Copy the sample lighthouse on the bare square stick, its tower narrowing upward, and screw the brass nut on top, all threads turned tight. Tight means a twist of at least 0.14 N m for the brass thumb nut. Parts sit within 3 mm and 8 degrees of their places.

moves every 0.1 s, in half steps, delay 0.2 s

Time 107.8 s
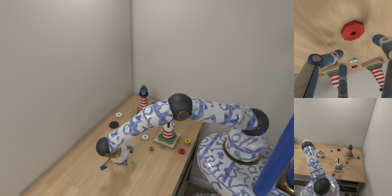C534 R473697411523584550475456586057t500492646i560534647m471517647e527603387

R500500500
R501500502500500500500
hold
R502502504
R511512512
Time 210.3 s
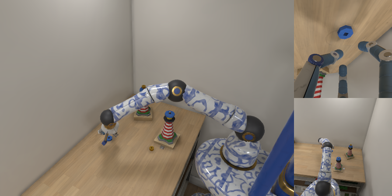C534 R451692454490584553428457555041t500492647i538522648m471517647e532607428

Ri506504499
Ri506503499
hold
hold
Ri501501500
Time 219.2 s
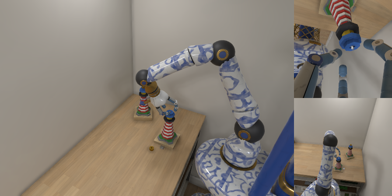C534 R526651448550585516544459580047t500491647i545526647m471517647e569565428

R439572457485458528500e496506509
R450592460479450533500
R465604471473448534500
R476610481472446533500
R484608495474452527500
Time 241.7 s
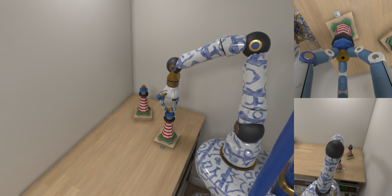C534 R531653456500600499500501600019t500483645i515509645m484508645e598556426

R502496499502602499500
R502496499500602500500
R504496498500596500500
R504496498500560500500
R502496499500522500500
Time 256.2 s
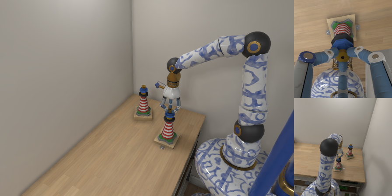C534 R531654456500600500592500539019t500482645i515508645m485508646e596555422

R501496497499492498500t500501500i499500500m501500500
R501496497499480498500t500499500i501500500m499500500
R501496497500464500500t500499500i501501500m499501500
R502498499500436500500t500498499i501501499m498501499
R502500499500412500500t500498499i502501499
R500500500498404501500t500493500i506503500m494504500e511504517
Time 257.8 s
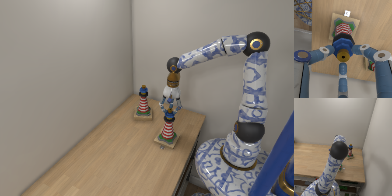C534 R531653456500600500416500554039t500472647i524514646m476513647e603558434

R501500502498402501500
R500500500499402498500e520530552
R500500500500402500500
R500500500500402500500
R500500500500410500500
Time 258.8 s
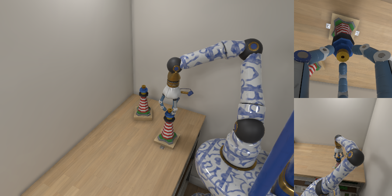C534 R531653456500600500430500428039t500472647i524514646m476513647e611570454

R500500500500502500500t500508500i493496500m508496500e498504505
R500500500500506500500t500512500i490494500m511494500
R500500500500518500500t500510500i490494500m506496500
R500500500500534500500t500505498i493496497m507495497
R499500498500560500500t500510493i487493491m515490490
R502500499500582500500t500514491i483491488m519488487
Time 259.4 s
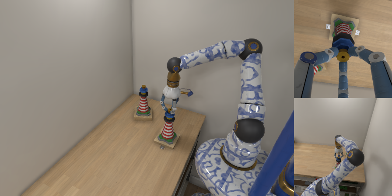C534 R531653456500600500424500436021t500482648i516509647m483510648e610569452

R502498499500592500500t500515492i482491489m520488487e485470454
R502496499500594500500t500517491i479489487m522487485
R501496497500594500500t500519490i477488485m525485483
R501496497500594500500t500520489i475487484m526485482
R501496497500594500500e483480459
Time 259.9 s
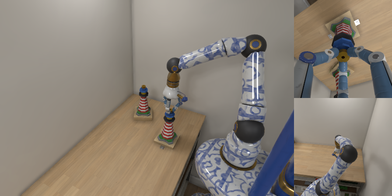C534 R531654456500600500400500510019t500483645i516508645m485509646e605561440

R499496498500594500500i476486483
R499496498500594500500
R499496498500588500500
R499496498500566500500
R499496498500544500500
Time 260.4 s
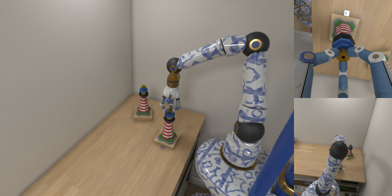C534 R531654456500600500445500584018t500483645i516508645m485509646e600557430

R499496498501532502500i474488483m524483482
R499496498501530502500
R497496499500530500500m522482482e499500498
R497496499500528500500i472490482m521481482
R497496499500522500500
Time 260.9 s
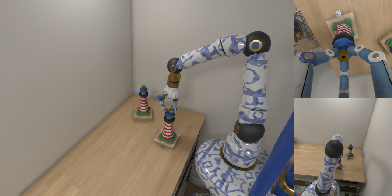C534 R532654456500600500482500598018t500483645i517506645m488511645e599556427

R497496499500514500500i471493483m520479483
R500496500500510500500m520477482
R502496499500510500500
R502496499500510500500i472495484m520476482
R500496500500510500500
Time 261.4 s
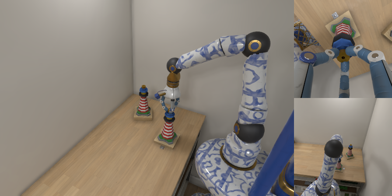C534 R531654456500600499498501600018t500484645i516505645m488512645e599556426

R500496500500510500500i471496484m520475482
R502496499500510500500
R502496499500512500500i471497484m519474481
R502496499500512500500
R502496499500512500500i471498484m519473481
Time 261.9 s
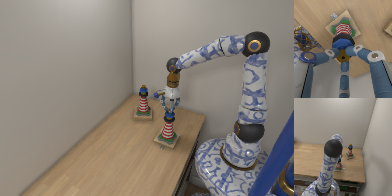C534 R531654456500600499507501600018t500484645i516505645m487512645e598556426

R502496499502510499500
R502496499502510499500t501519489i470499483m519472480
R502496499501512502500
R502496499501512502500
R502500499499496498500i470500484m519473481
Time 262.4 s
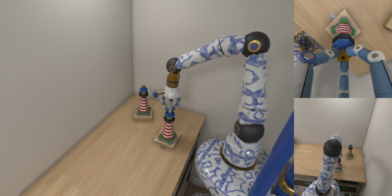C534 R531654456500600500517500599018t500484645i516505645m487511646e598556425

hold
hold
R502498499
hold
Rt500510496i484498493m513488492
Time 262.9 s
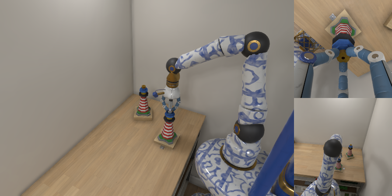C534 R531654456501600500516500599018t500484645i515506645m485509646e598556426

Rt500500501i500499500m501500500
Rt500499500i501500500m500501500
Rt500499500i501501500m499500500
Rt500498499i500502499m498500499
Rt500498499i501502499m498500499
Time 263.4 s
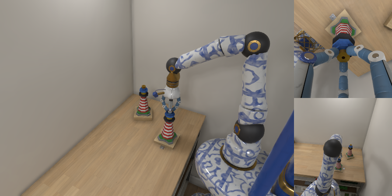C534 R531654456501600500516500599022t500482646i518506646m483511646e598556425

Rt500490500i507507500m491504500
Ri509509501
Rt500492502i506506502
Rt500497501
Rt500498501
R500498500
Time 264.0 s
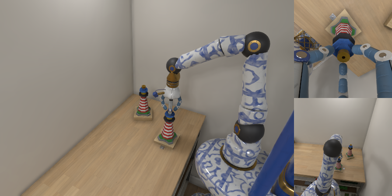C534 R531654456501600500516500599043t500471646i526515647m475515646e598556425

R500494500
R500486500
R500470500
R500448500
R502430499
R500416500
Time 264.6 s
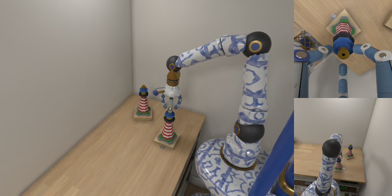C534 R531649456501600500516500599044t500470647i526515647m474515646e598554421

R500416500500500500500
R500424500
R500446500
R500476500
hold
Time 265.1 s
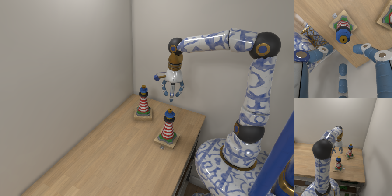C534 R531628456500600500516500599044t500470647i526515647m474515646e599553412

R500500500
hold
hold
hold
hold
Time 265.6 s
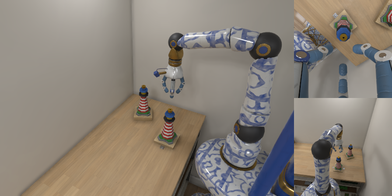C534 R531626456500600500516500599044t500470647i526515647m474515646e599553412

hold
hold
hold
hold
hold
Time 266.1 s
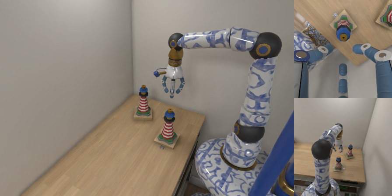C534 R531626456500600500516500599044t500470647i526515647m474515646e599553412

done
